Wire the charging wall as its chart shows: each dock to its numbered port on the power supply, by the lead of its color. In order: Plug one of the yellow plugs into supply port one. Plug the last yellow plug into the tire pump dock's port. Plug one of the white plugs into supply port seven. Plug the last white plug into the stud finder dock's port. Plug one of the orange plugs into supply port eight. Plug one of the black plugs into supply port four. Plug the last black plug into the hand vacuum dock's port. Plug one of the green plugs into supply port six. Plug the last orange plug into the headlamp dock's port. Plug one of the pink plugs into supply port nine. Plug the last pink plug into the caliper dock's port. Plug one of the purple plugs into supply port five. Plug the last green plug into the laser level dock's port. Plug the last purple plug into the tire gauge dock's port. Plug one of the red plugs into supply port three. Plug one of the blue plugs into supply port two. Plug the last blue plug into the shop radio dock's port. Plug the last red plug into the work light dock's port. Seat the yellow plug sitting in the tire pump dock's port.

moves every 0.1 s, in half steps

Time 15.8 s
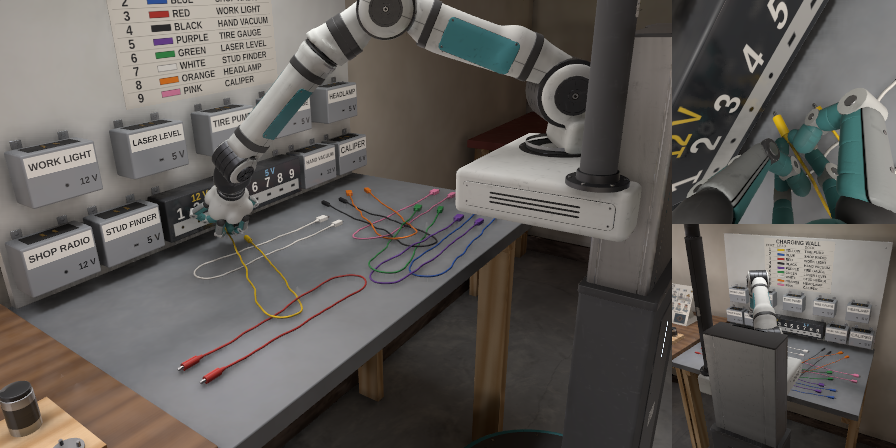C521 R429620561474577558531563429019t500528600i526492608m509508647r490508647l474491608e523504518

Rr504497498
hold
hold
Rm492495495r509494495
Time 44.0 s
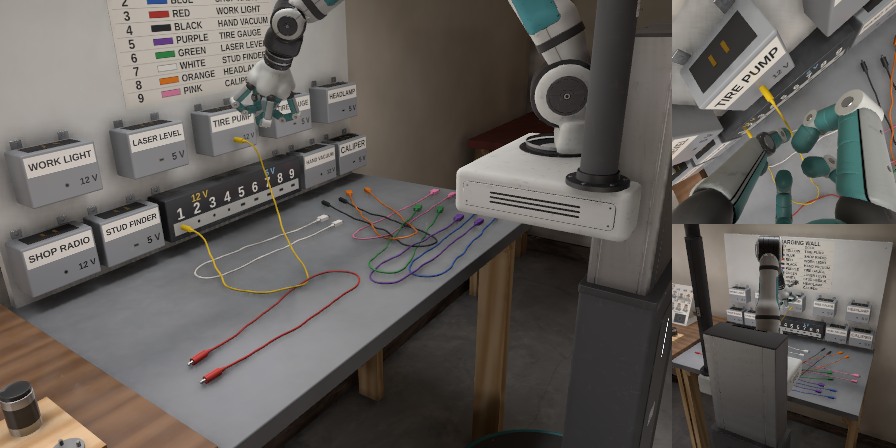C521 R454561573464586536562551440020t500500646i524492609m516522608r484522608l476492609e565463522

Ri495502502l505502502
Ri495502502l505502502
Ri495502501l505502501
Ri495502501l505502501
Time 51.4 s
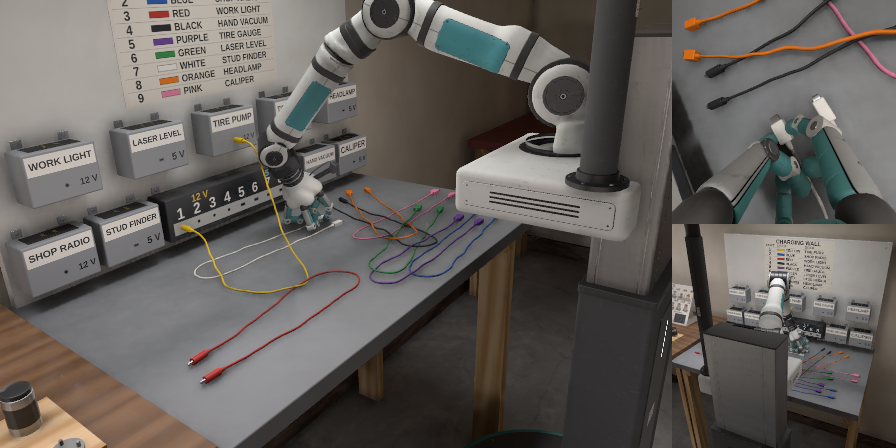C521 R483629595537584540443555439039t500528599i514496646m516522608r484522608l485496647e528506542

Rt500500501
hold
hold
Ri488503493l512503493
hold
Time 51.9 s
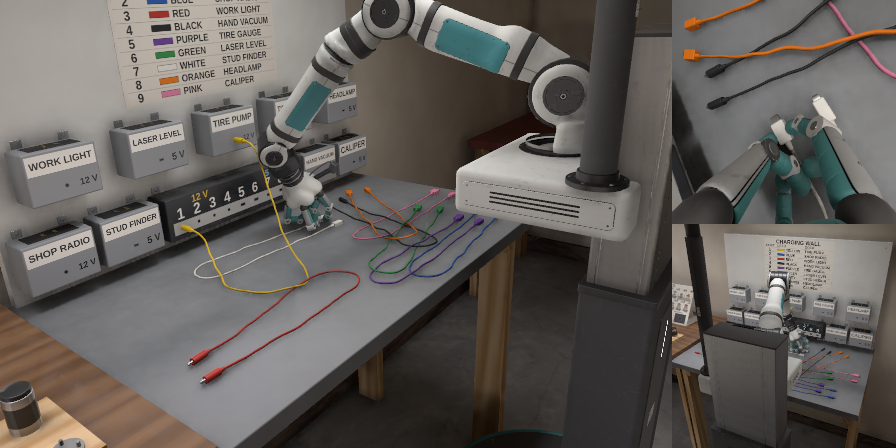C521 R483629595537584540443555439039t500528600i514497646m516522608r484522608l485496646e528506542

Rt500500499
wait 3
Rt500500501
hold
hold
R503478499
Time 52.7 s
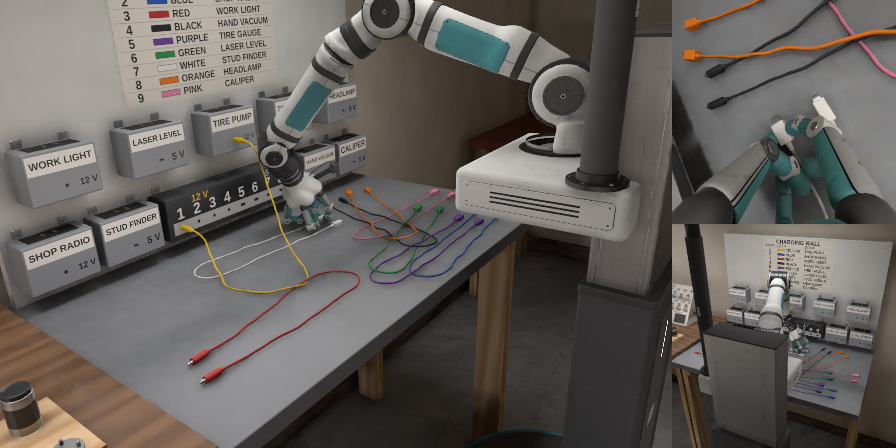C521 R483629595537584540443555439039t500528600i514497646m516522608r484522608l485497646e528506542

R503456499
R502446501
R502452501
R502470501
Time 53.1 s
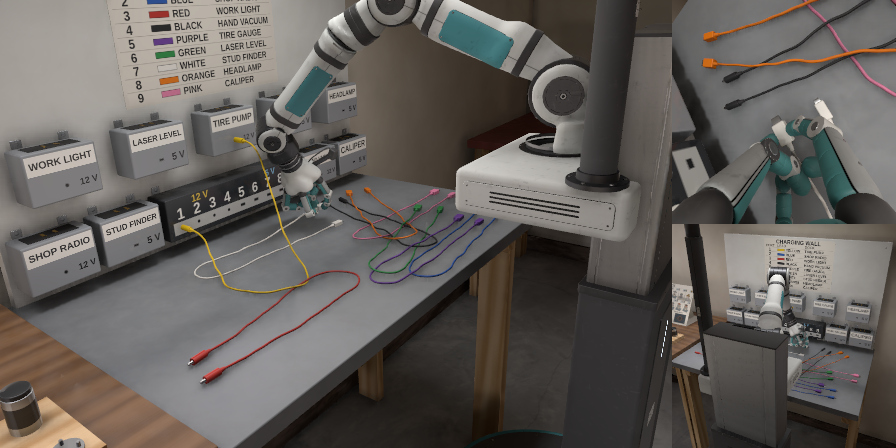C521 R483620595537584540443555439039t500528600i514498646m516522608r484522608l485498646e531499540

R504490501498500499500
hold
hold
R508490496502492501500
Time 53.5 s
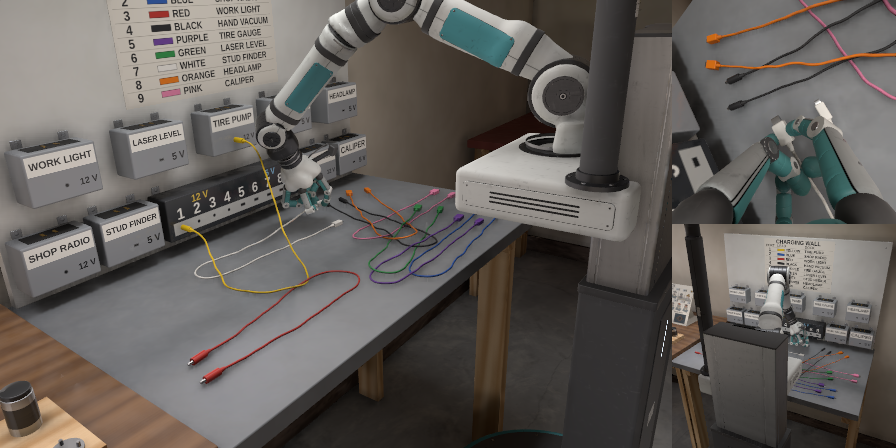C521 R483619595537584540443554438039t500528600i514498646m516522608r484522608l485498646e531499540

R511482491502482501500
R515476486503476499500
R520474485503472499500
R520472485503468499500
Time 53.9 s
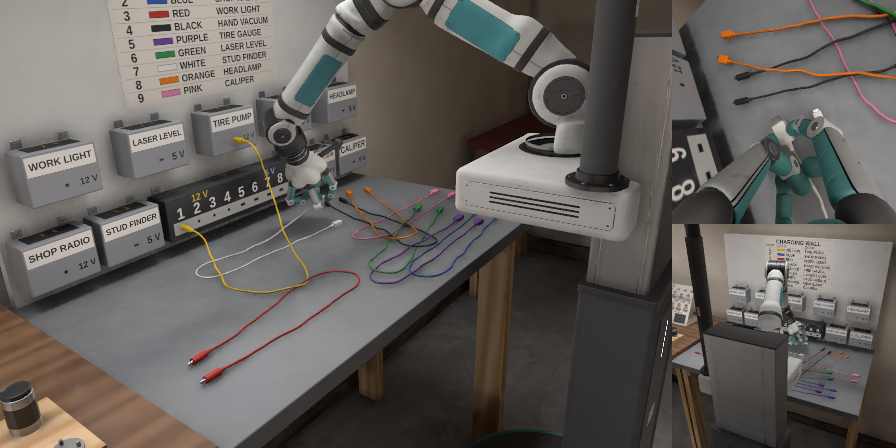C521 R486614593530583547455556430039t500528600i514498646m516522608r484522608l485498646e535491537

R522470486503468499500
R522468486503468499500
R522468486502468501500
R523468487502468501500
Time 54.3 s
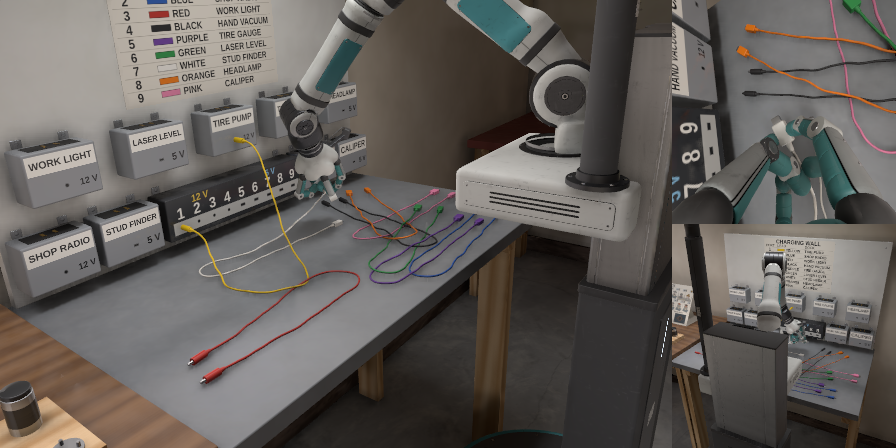C521 R490608590517582555474557422039t500528600i514498646m516522608r484522608l485498646e543480532

R524468485500468500500
R522470486500468500500
R521472488499472502500
R518478491499478502500
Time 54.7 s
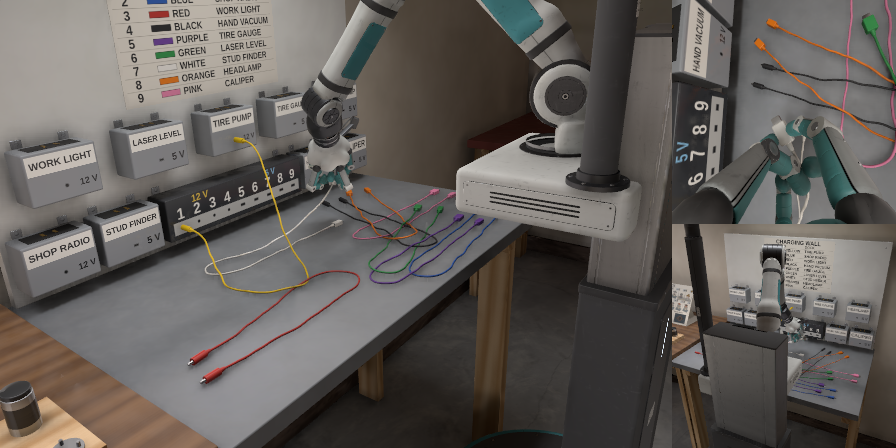C521 R494601587503582557493557418039t500528600i514498646m516522608r484522608l485498646e553471529

R513484494499484502500
R508490496500492500500
hold
hold
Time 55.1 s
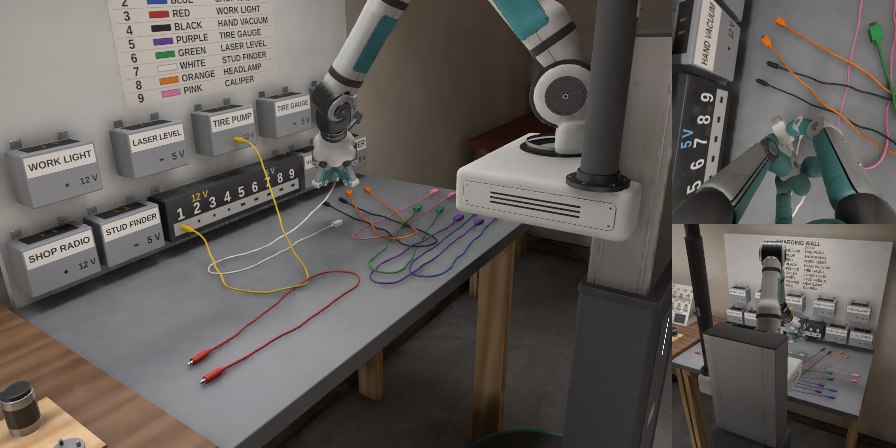C521 R495599586499582557499557418039t500528600i514498646m516522608r484522608l485498646e556469527

hold
hold
B500503500
B500511500
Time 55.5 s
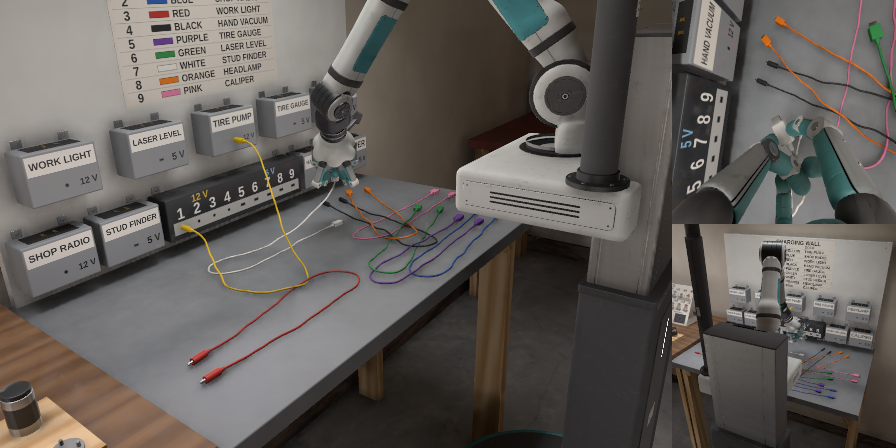C521 R495599586499582557499557418039t500528601i514498646m516522608r484522608l485498646e556469527

B500520500
B500530500
B500538500
B500545499
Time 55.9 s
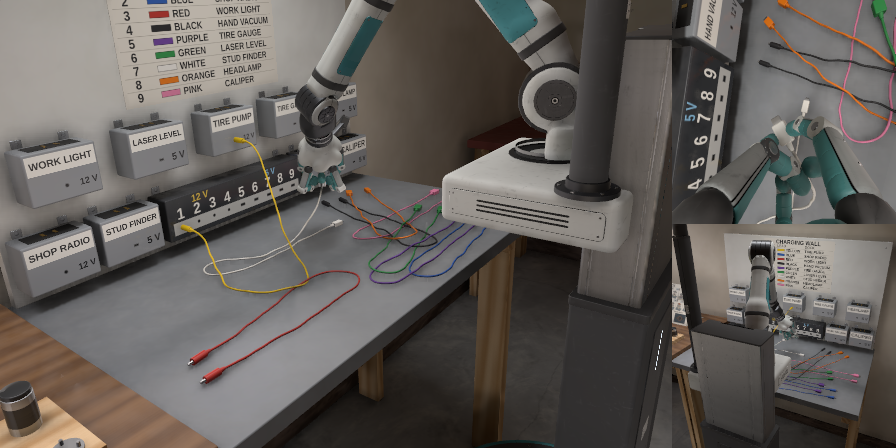C521 R487599576499582557499557418039t500528600i514498646m516522608r484522608l485498646e548469518

B500551499
B500556500
B500559500
B500560499
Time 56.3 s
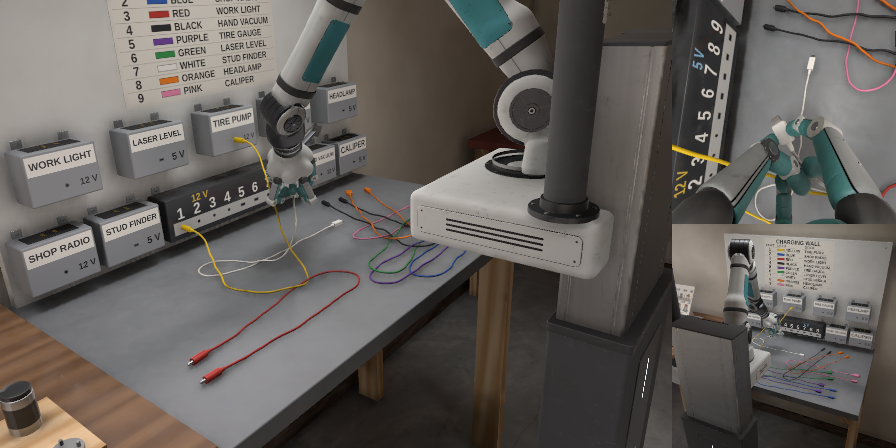C521 R469599555499582557499557418039t500528601i514498646m516522608r484522608l485498646e533469499

B500560499
B500559500
B500556500
B500551500
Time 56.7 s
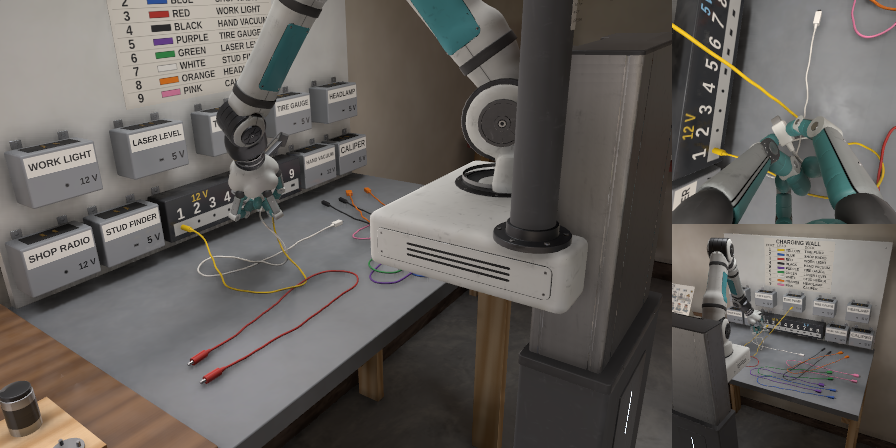C521 R453599535499582558499558418039t500528600i514498646m516522608r484522608l485498646e516469479

B500545500
B500538500
B500530500
B500521500
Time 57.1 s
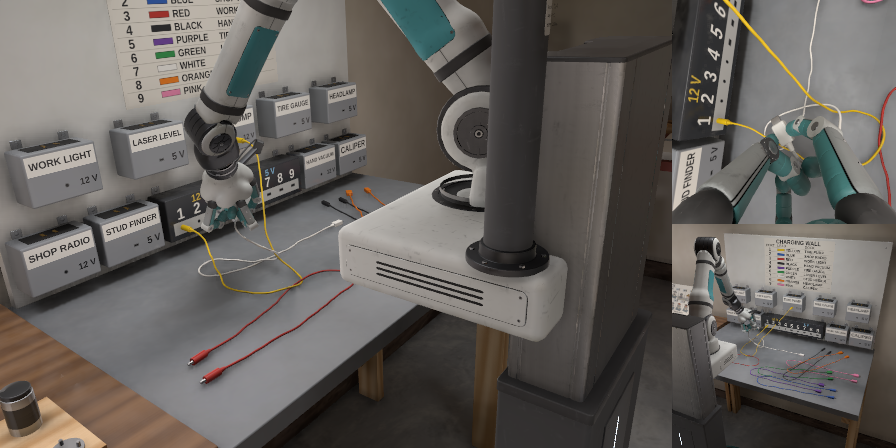C521 R443599523499582558499558418039t500528600i514498646m516522608r484522608l485498646e505469466

B499512500
hold
hold
hold
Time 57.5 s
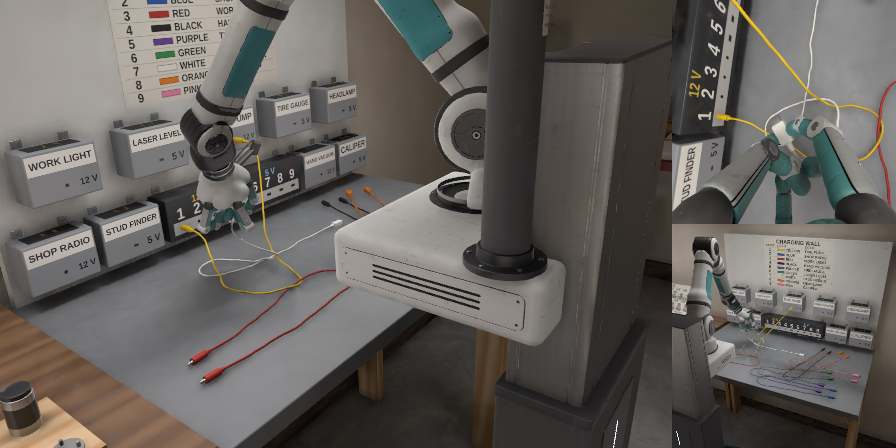C521 R443599522499582557499557418039t500528600i514498646m516522608r484522608l485498646e503469463

hold
hold
hold
hold
hold
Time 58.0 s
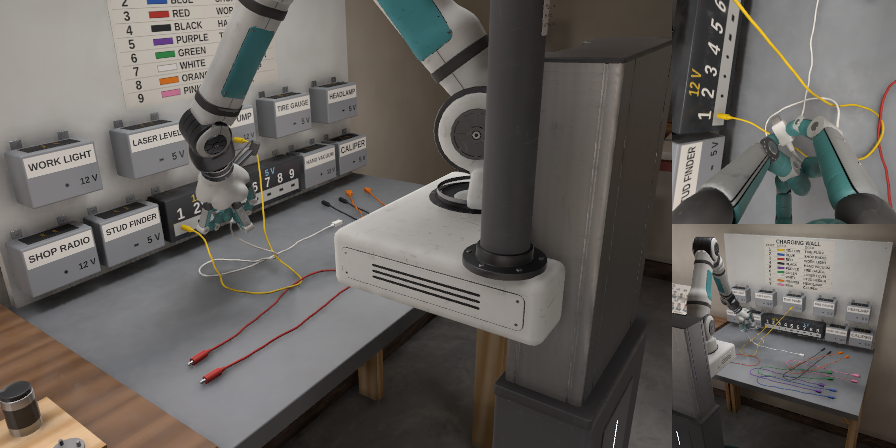C521 R442599522499582557499557418039t500528600i514498646m516522608r484522608l485498646e503469463

hold
R512488515501492503500
R525480532503482505500
R540472549503474505500
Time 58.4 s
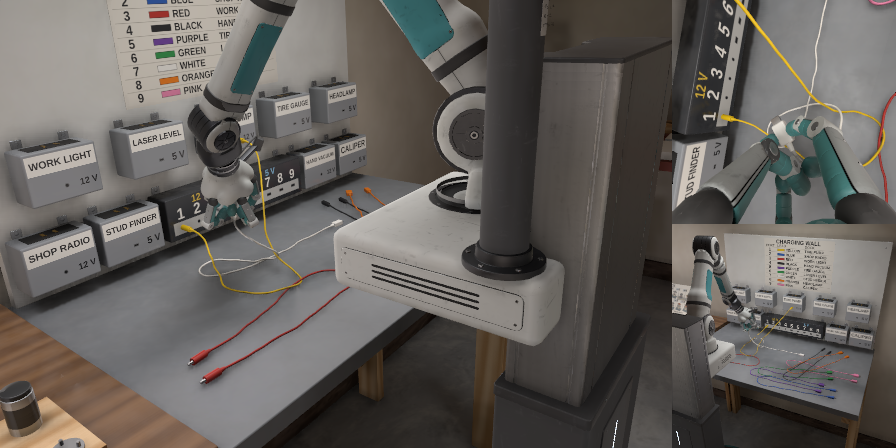C521 R444597525494581558503558419039t500528600i514498646m516522608r484522608l485498646e507467464

R549470563503470505500
R554474573503468505500
R558480578501466503500
R559486581500466500500
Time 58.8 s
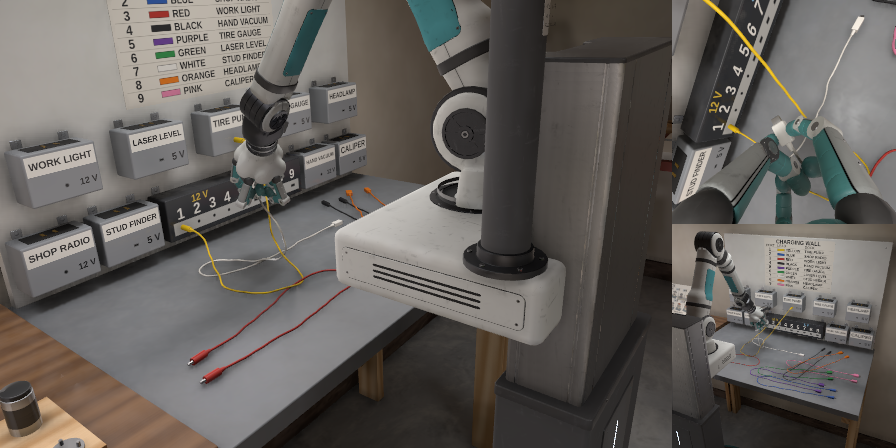C521 R455592541478580555521559422039t500528600i514498646m516522608r484522608l485498646e520462468

R559492583499468497500
R557498580497470495500
R554502573497472495500
R552506572499470496500
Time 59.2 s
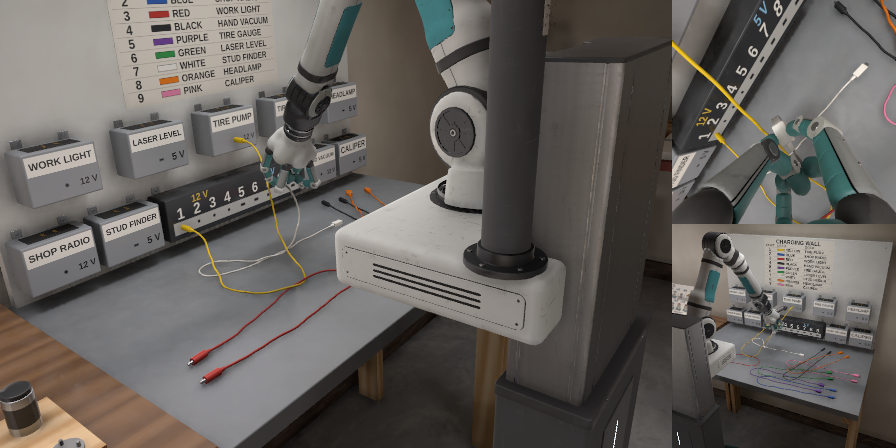C521 R467592558468582547541557429039t500528600i514498646m516522608r484522608l485498646e526463476

R552506577501468498500
R547510581503468499500
R537518584501470496500
R518530580501474496500
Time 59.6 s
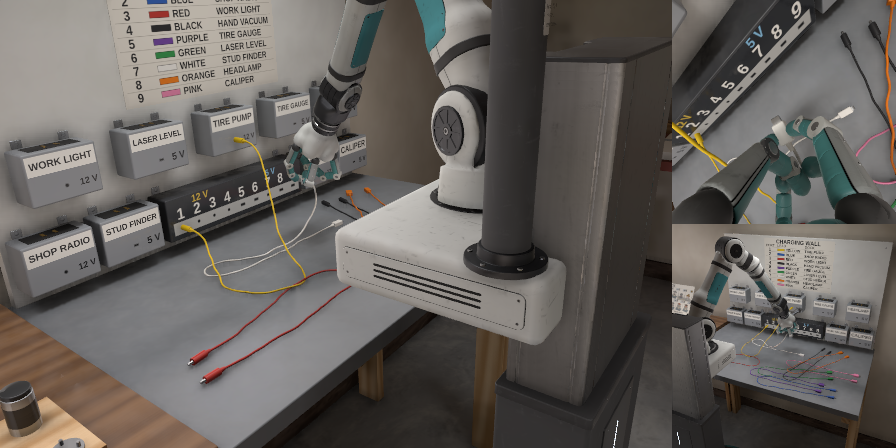C521 R475595573460583540557556440039t500528600i514498646m516522608r484522608l485498646e530468489

R495540572501480498500
R474546559501488498500
R459548547
R451544540502500501500
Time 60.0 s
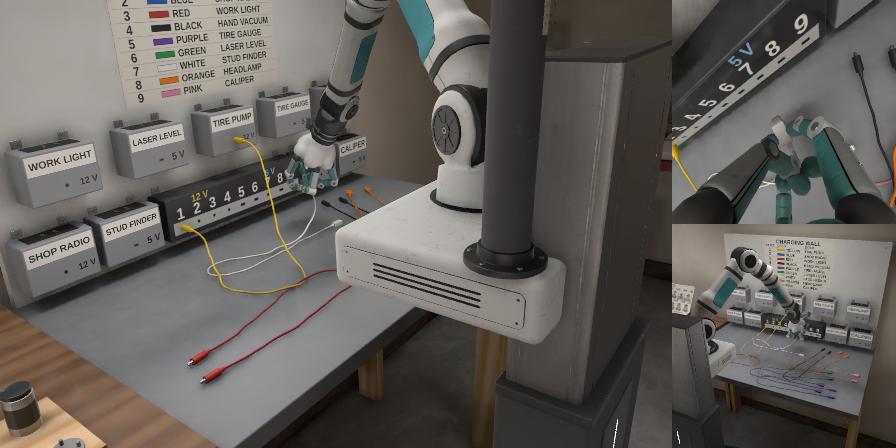C521 R471606590457584534565555448039t500528601i514498646m516522608r484522608l485498646e525480503

R452538537
R458528532
R465518528
R477508520
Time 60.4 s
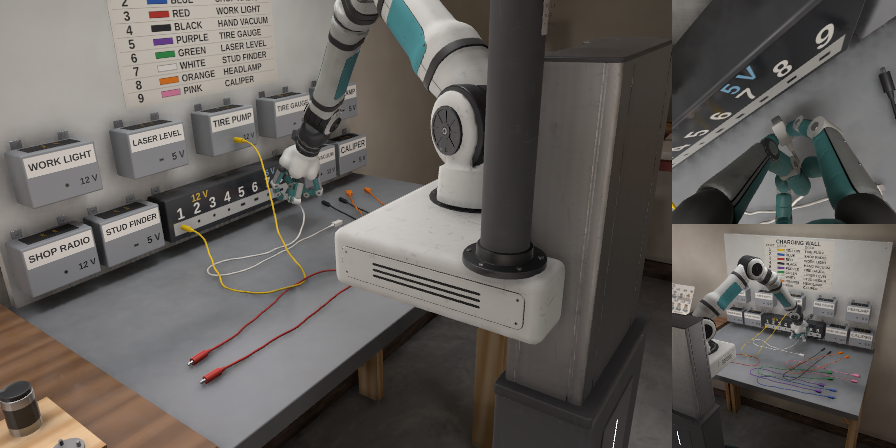C521 R463613597457584534565555448039t500528600i514498646m516522608r484522608l485498646e519489510

hold
R498496499
R501496498502500501500
R501498498
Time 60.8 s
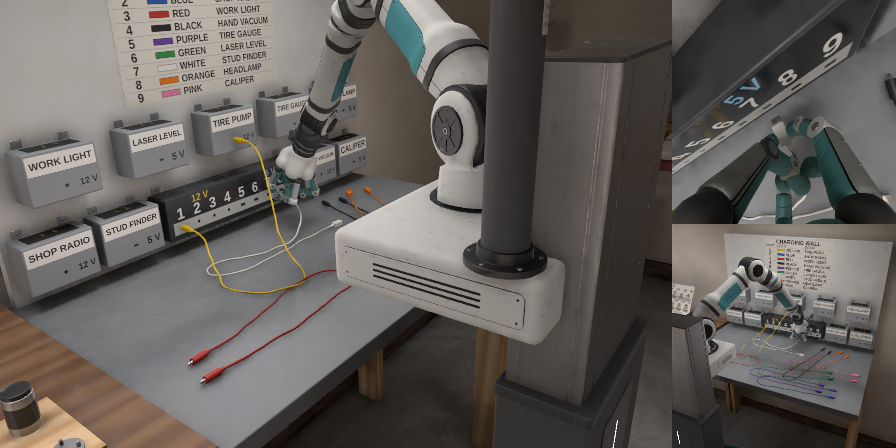C521 R460613599457583535565555448039t500528601i514498646m516522608r484522608l485498646e519490511

hold
hold
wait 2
R501498496
hold
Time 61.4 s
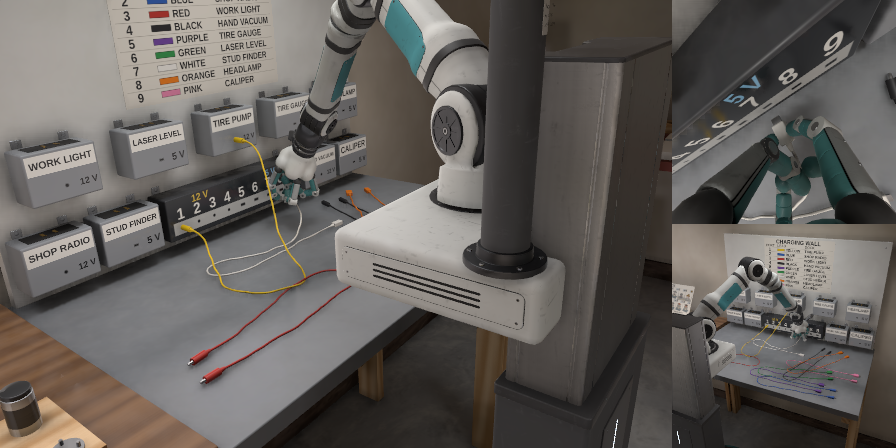C521 R460614598457583535565555448039t500528600i514498646m516522608r484522608l485498646e519490511

R501498498
hold
hold
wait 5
R492496504496502499500
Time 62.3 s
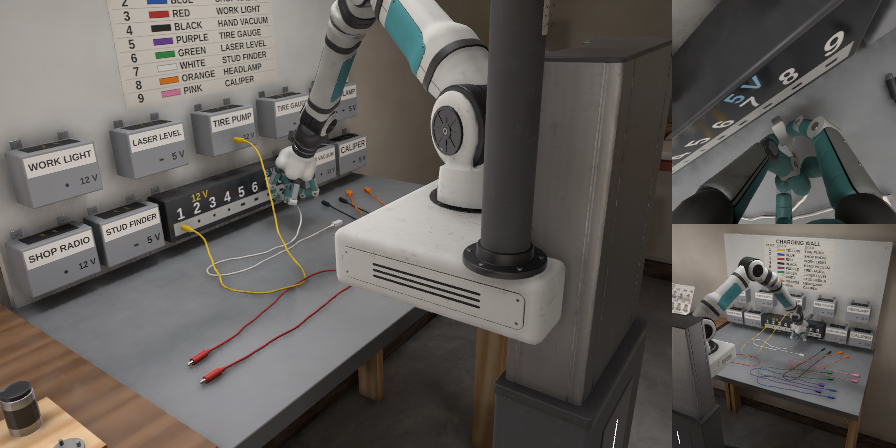C521 R460614598457583535565555448039t500528600i514498646m516522608r484522608l485498646e519490511

R484496509495502496500
R485498508497502497500
R492498506
R494496504
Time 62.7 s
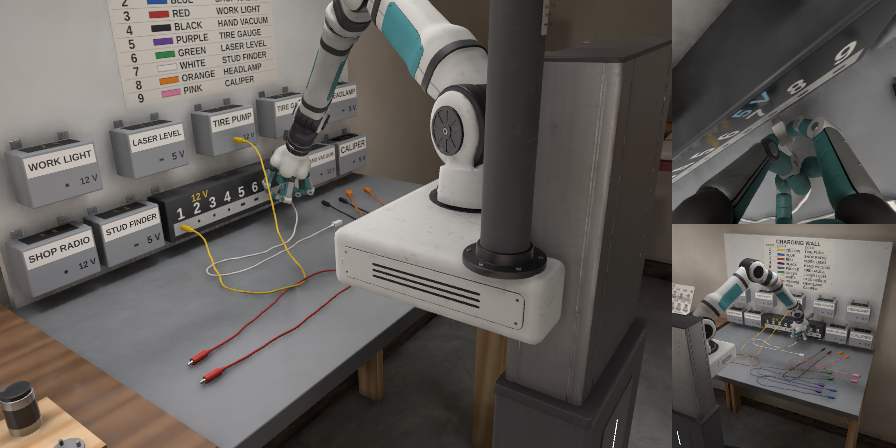C521 R457614600459585533565553446039t500528601i514498646m516522608r484522608l485498646e517492511

R494496504
R495498503
R497498503
R497498503
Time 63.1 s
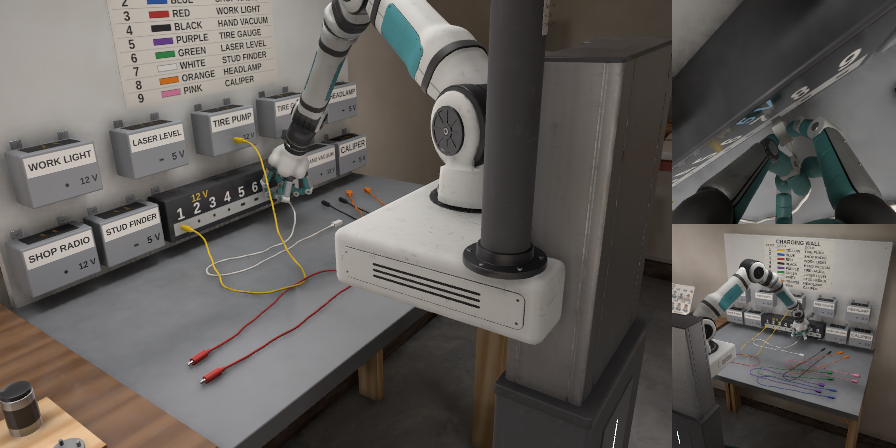C521 R456613601459585533565553446039t500528600i514499645m516522608r484522608l485498646e516493512

R495498503
R492500506
R491498509500498500500
R492498510502490501500
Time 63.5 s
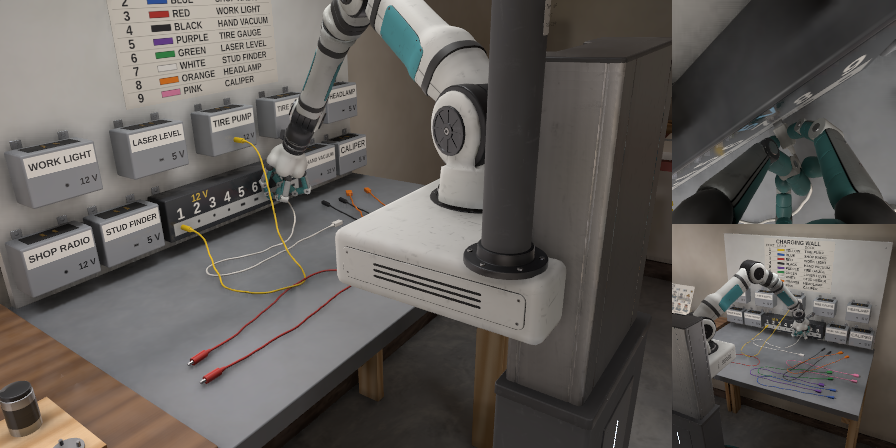C521 R455613602459585533566553446039t500528601i514502644m516522608r484522608l485501645e516495512

R494498511502486501500
R494500506500498500500
R493498502500514500500
R490500499500520500500
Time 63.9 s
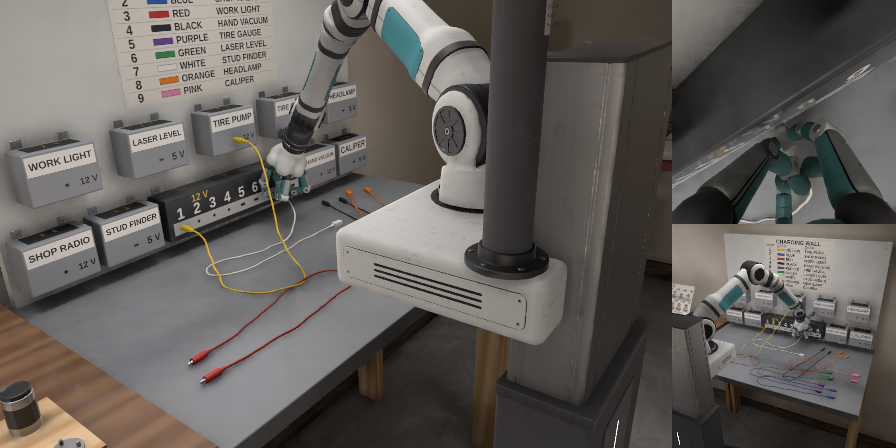C521 R454613603458585532567553448039t500528600i513504644m516522608r484522608l484503644e515495513

R490500499502518501500
R494500504500502500500
R500498506500488500500
R503498503
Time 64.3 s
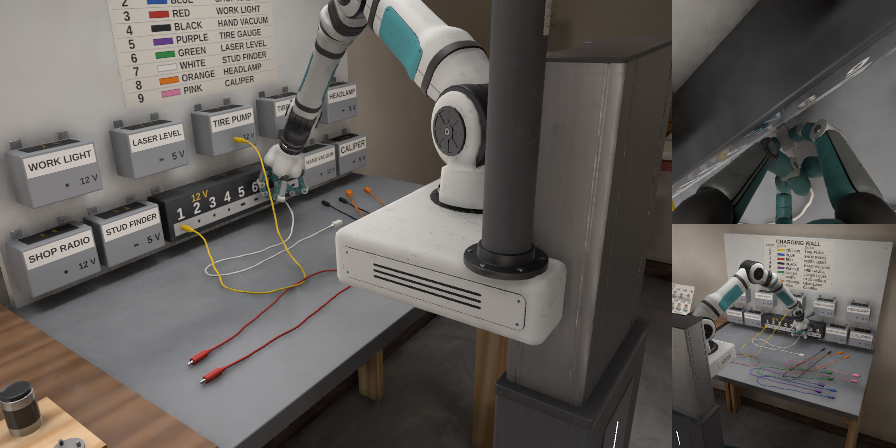C521 R454613603460585534565553445039t500528600i513505643m516522608r484522608l484503645e515495512

R504500499
hold
R502498501
hold
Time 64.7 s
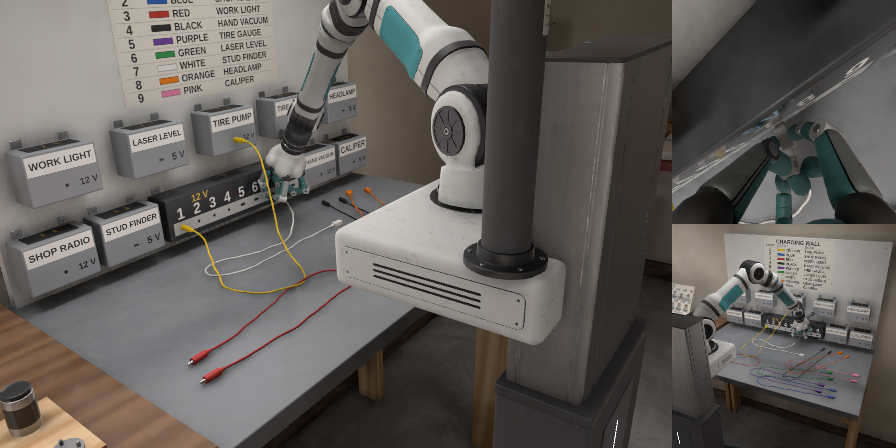C521 R454613603459585533565553446039t500528600i513503644m516522608r484522608l484501645e515494512

hold
R497492503
R494488506
R494494506
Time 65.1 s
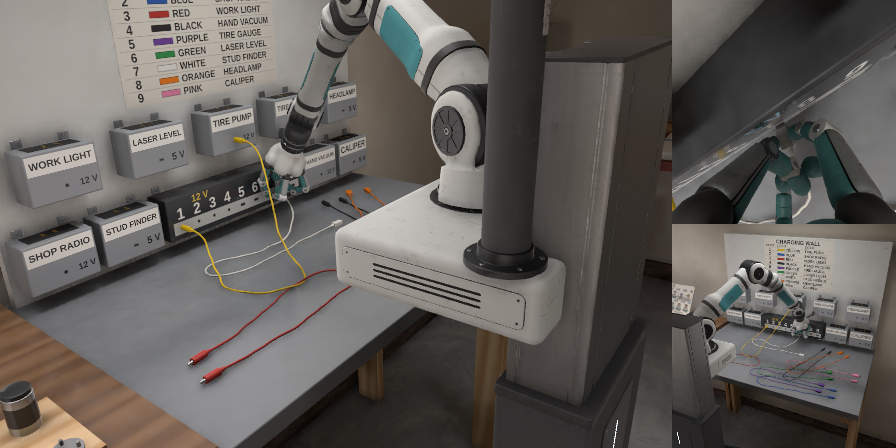C521 R454613603459585533565553446039t500528600i513503644m516522608r484522608l484501645e515494512

R496502507
R496504505
R497506503
R496502505
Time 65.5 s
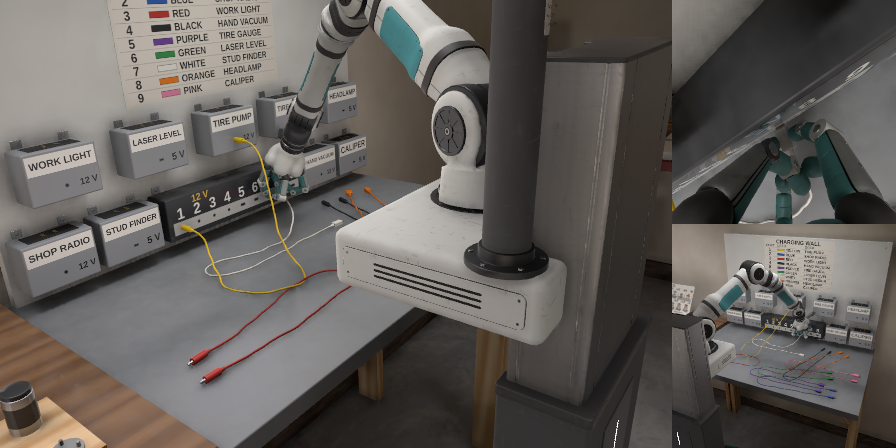C521 R454613603459585533565553445039t500528600i513504643m516522608r484522608l484502645e515495512

R498496506
R498490506
R498490506
R498496506
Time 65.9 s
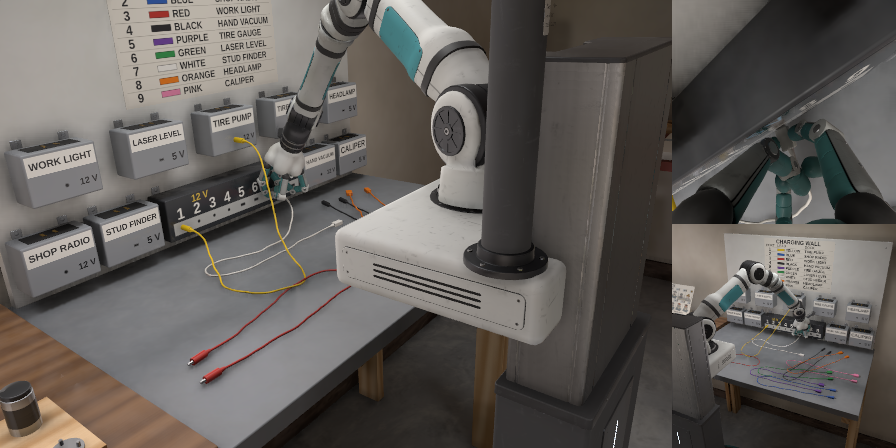C521 R453613603459585533565553445039t500528600i513504644m516522608r484522608l484502645e515495512

R499500504
R499504504500498500500
R498506506
R498500506
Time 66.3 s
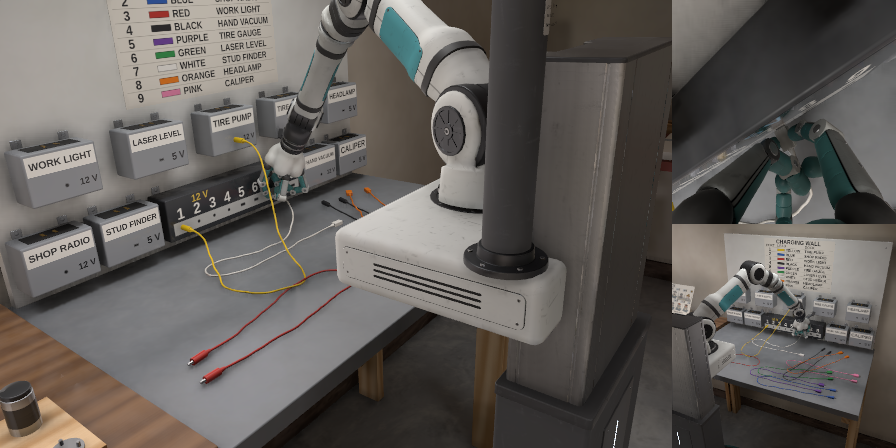C521 R453613604459585533565553446039t500528601i513504644m516522608r484522608l484503645e515496513

R496494505
R495492503
R495490503500500500500
R497496503
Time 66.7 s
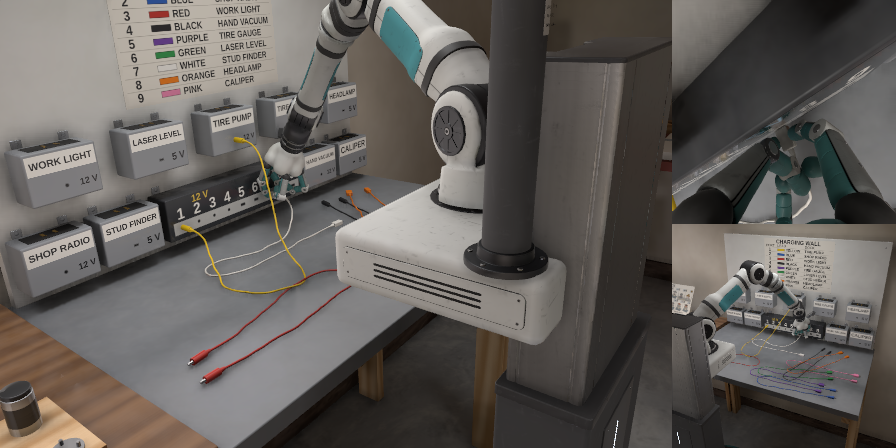C521 R453612604458585533565553446039t500528600i513504644m516522608r484522608l484503645e515495512

R497502503
R497504503
R497506503
R496502505
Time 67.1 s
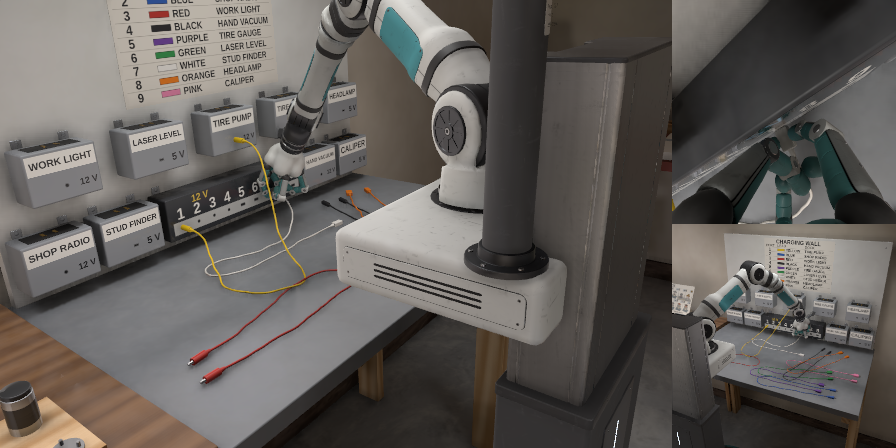C521 R453613604459585534565553446039t500528601i513504644m516522608r484522608l484503645e515496513

R496496505
R496492505
R497490508
R496494505
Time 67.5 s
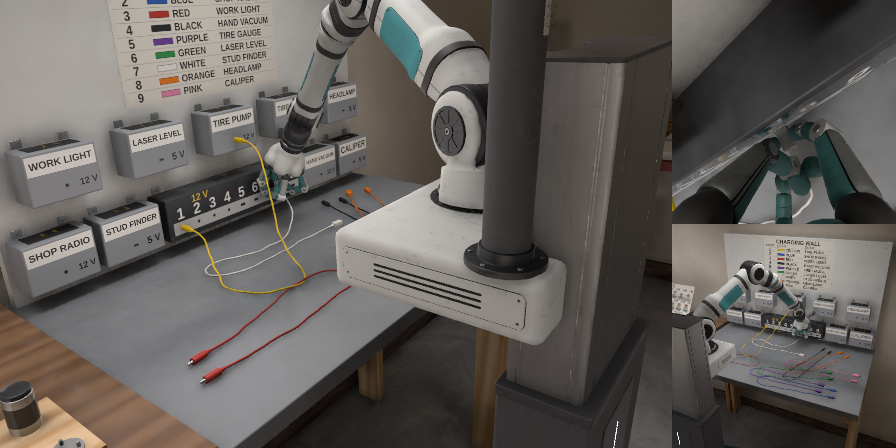C521 R453613604458584534565554446039t500528600i513503644m516522608r484522608l484503645e515495512

R496498505
R496502505
R496506505
R496502505
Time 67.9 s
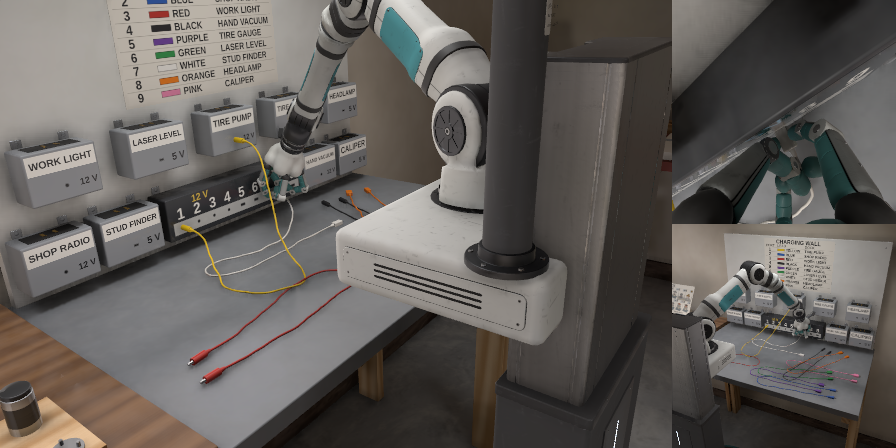C521 R453613604458584534565554446039t500528600i513504644m516522608r484522608l484503645e515496513

R494498504
R494496504
hold
hold
R500500500
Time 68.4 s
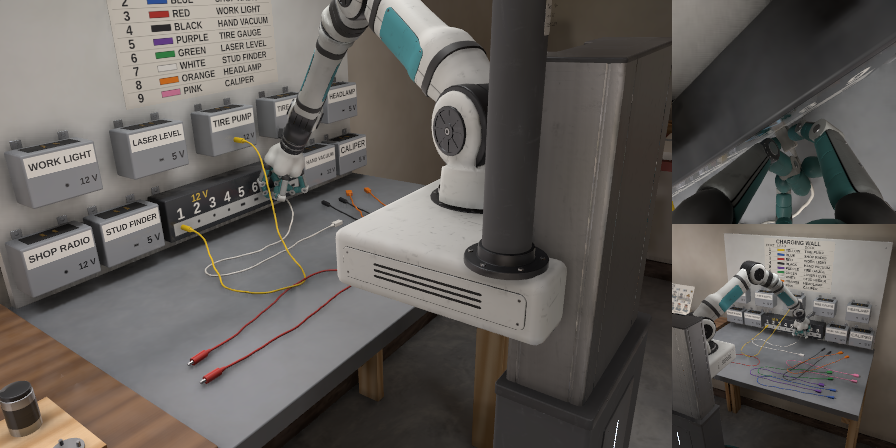C521 R453613604458584534565554446039t500528600i513504644m516522608r484522608l484503644e515495513

R503502497
hold
hold
hold
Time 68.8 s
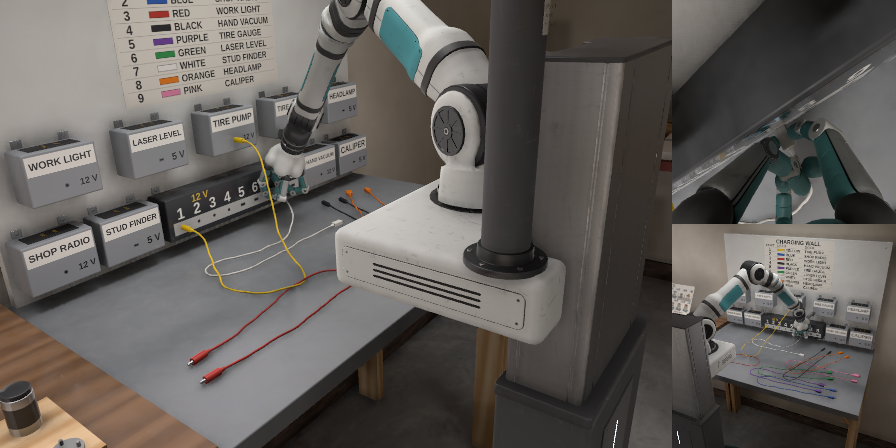C521 R454613604459585533565553446039t500528600i513502644m516522608r484522608l485502645e515495513

Ri506498500l494498500
Rl494499500
Rt500500499i506499500l494499500
Ri506498500l494498500
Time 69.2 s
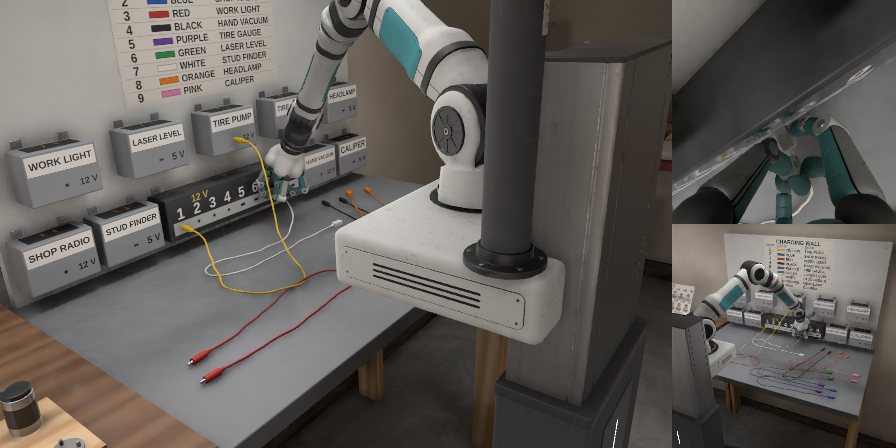C521 R453614604459584534565554446039t500528600i519501644m516522608r484522608l479500645e515495513

R503498499i506495501l497495501
Ri503494502l499494501
Rt500500501i501495502l501495502
Ri499497502
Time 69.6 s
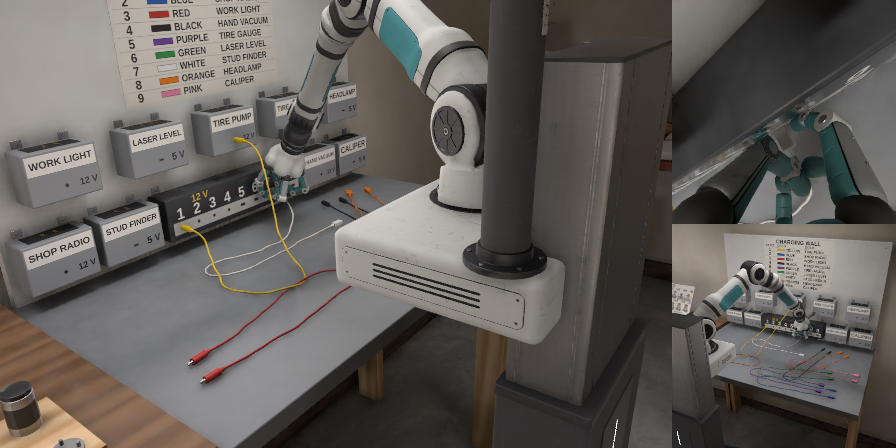C521 R454613604459585534565553446039t500528600i522495646m516522608r484522608l478495646e515495513

Ri499497501l502497501
Ri498496501l502495501
Ri498495501l503494501
Rt500500499i498494501l502493501
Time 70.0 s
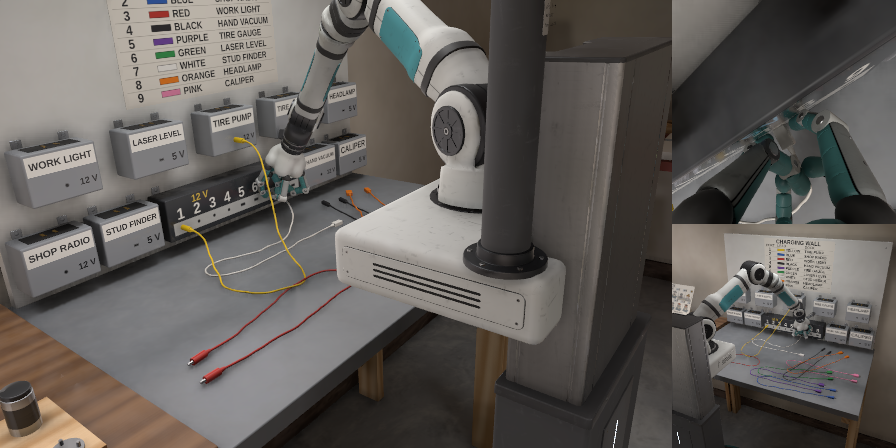C521 R454614604459585533565553446039t500528601i521494647m516522608r484522608l479494647e515495513

Ri498493501l502493501
Ri499494500l500493500
hold
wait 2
R506482496
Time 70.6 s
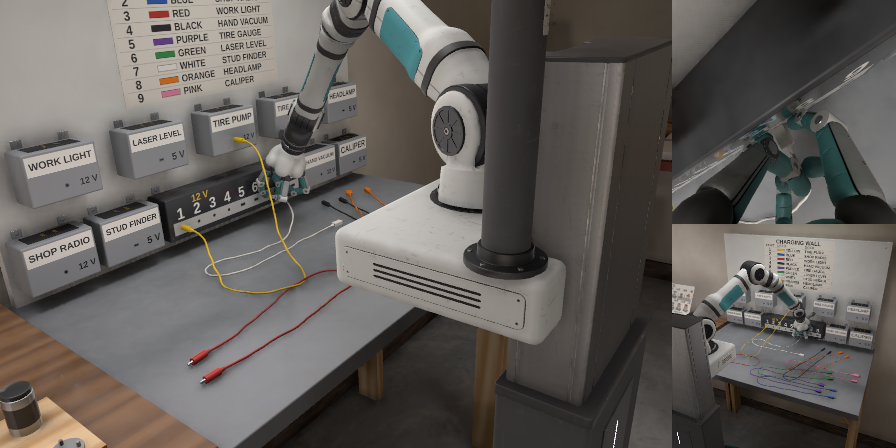C521 R454614603459585533566553446039t500528600i520493647m516522608r484522608l480492647e515495513

R515468486
R530460474i502504500l498504500
R544462462i502505500
R558466452498502499500l499505500
